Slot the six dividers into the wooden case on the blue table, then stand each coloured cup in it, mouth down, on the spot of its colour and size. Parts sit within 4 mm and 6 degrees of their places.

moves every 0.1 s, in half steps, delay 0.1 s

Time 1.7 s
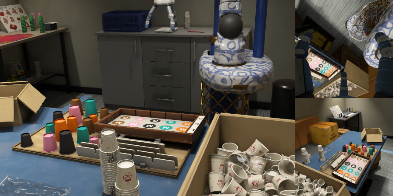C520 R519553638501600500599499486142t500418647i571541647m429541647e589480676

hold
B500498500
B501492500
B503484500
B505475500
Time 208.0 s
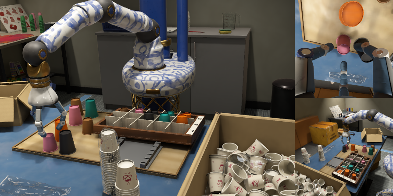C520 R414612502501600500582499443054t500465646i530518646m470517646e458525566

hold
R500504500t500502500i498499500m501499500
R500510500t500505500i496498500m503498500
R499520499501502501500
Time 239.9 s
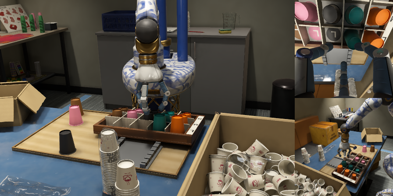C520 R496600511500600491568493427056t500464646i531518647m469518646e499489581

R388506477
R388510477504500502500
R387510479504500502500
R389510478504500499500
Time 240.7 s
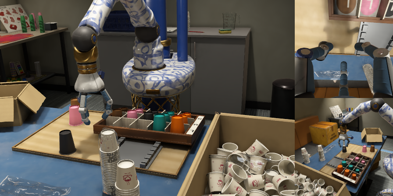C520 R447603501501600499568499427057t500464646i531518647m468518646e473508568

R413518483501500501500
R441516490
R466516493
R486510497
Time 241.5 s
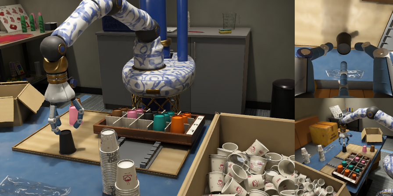C520 R430608497500600500568500427057t500464646i531518647m468518646e465519565

R500504500t500502500i498499500m502499500
R500512500t500505500i496498500m504498500
R500522500
R500526500t500505500i496498500m504498500
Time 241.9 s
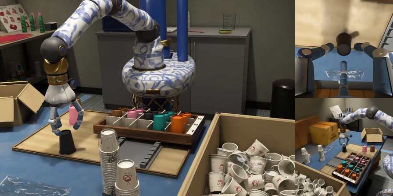C520 R430610497500600500568500427052t500467646i529517646m471517646e465519565

R500524500t500505500i496498500m504498500
R501518501t500505500i496498500m504498500
Rt500505500i496497500m504498500
Rt500505500i496497500m504498500
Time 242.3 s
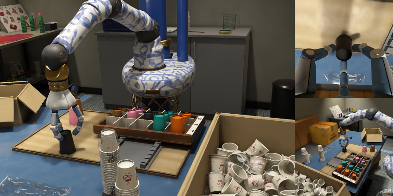C520 R430614497500600500568500427040t500473646i524514646m475514646e465521564

Rt500504500i496497500m504498500
Rt500505500i496498500m504498500
Rt500502499i497498499m503498499
Rt500503499i496498498m504497498
R500498500
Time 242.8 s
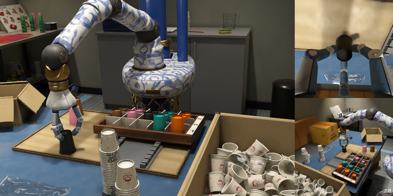C520 R430614497500600500568500427035t500476647i523513647m477514647e465521564

R500490500
R500476500m503498499
R507456502
R520440506
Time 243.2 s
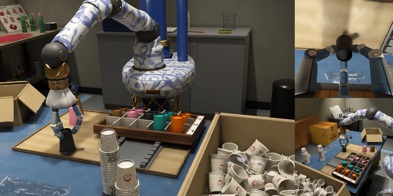C520 R430612497500600500568500427035t500476647i522513646m478513646e465520564

R545434516
R569442523497500500500e550426530
R588458530
R597474533497500500500
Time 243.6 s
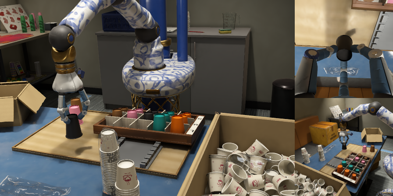C520 R441599501500600498568499427034t500476647i522513646m477513646e475504571

R599488533497500500500
R601494534497500500500
R602494533497500500500
R599494533497500500500
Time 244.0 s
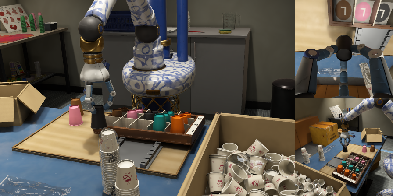C520 R459596507499600496568497427034t500476647i522513646m477513646e483495577

R599496533497500500500
R599498533
R588502530500500500500
R573506525
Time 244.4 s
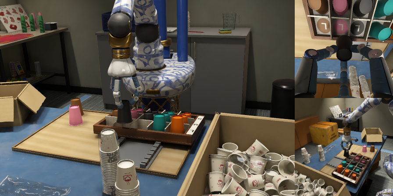C520 R480595514499600493568496427034t500476647i522513646m477513646e493488584

R550510516499500499500
R529510508
R513506505
hold
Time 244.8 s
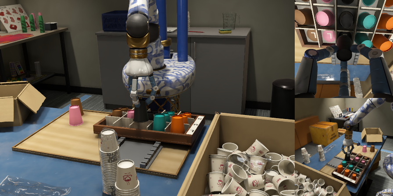C520 R491597518499600492568495427034t500476647i522513646m477513646e497486587

hold
R499500499
R499502499
R499506501501500501500
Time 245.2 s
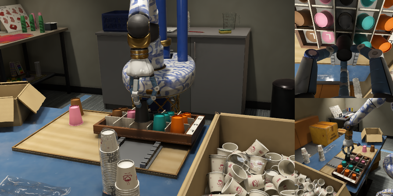C520 R491598518499600492568495427034t500476647i522513646m477513646e497486587

R499512501
R500516500
R500516500
R500510500
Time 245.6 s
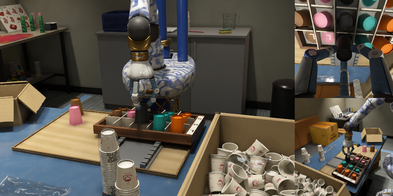C520 R491600518498600493568496427034t500476647i522513646m477513646e497487585

hold
Rt500503498i498498499
hold
R500500500
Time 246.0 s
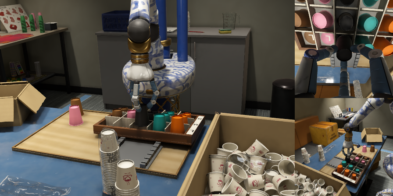C520 R491601518498600493568496427034t500476647i522513646m478513646e497487585

R500506500
R500516500499500501500
R499526499
R499532499
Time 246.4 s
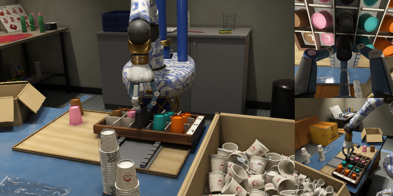C520 R491603518498600493568496427034t500476646i523513646m478513646e498488584

R500528497
R500520497
R500510500
hold
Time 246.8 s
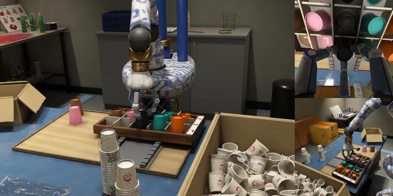C520 R491608518498600493568496427034t500476646i523512646m478513646e497490581

R500500500
hold
Rt500502500m503499499
Rt500501500i499500500m501500500
Rt500499500i501500500m499500500
Ri501501500m498501500
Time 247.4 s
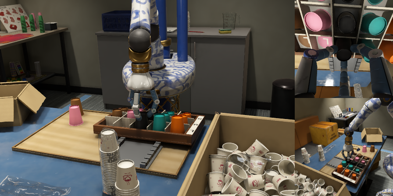C520 R491609518498600492568496427035t500476646i523512646m478513647e497490581

Rt500498500i502501500m498501500
Rt500498500i502501500m498501500
hold
Rt500498500i501501500
Rt500498500
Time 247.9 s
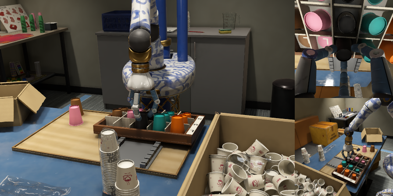C520 R491609518498600492568496427039t500474646i525513646m475514647e497490580

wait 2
Rt500499500
hold
R500498500t500496500i503502500m497502500
R501488501t500492500i506504500m493504500
R496476504
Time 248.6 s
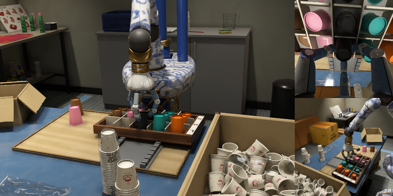C520 R491609518498600492568496427043t500471646i526514646m475515647e497490581

R477468516
R452470528
R428478540501500499500
R411490548504500499500
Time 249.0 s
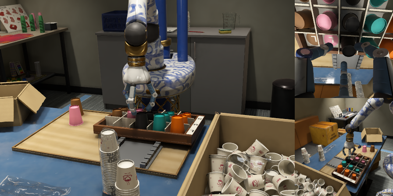C520 R487603521498600492568496427057t500463646i531518646m469518647e495487585

R404500552
R404504552504500499500
R404506552506500500500
R404506552506500500500
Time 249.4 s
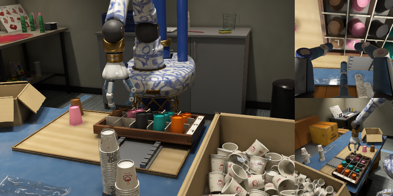C520 R467603531499600494568497427057t500463646i531518646m468518647e486484590

R402504554506500500500
R402504554504500499500
R402506551504500499500
R405508551504500502500
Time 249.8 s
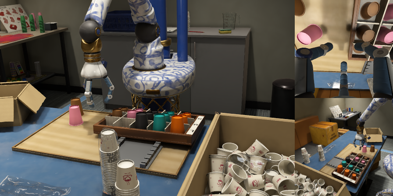C520 R447604542500600498568498427057t500463646i531518646m468518647e477485593

R414512548504500502500e465512500
R427514542e468512498
R448516527e475512496
R470514515
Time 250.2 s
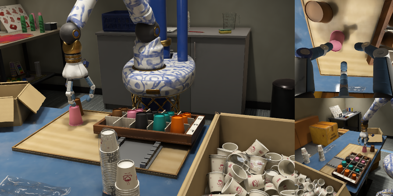C520 R429606552500600500568500427057t500463646i531518646m468518647e469487594

hold
R499502501
hold
hold
